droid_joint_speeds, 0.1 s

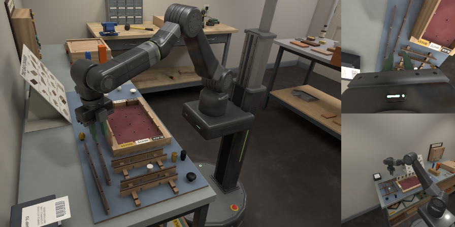R joints -23 53 48 2 82 90, 674 200 152, -7 0 -100, -92 -39 6, 26. Torso joints 476. Base. Camera 781 896 660, -40 -75 -52, -90 44 6

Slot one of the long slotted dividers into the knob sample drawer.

[-0.08, 0.19, -0.12, -0.03, -0.21, 0.75, 0.76, 0.000, 0.000, 0.000, 0.00]
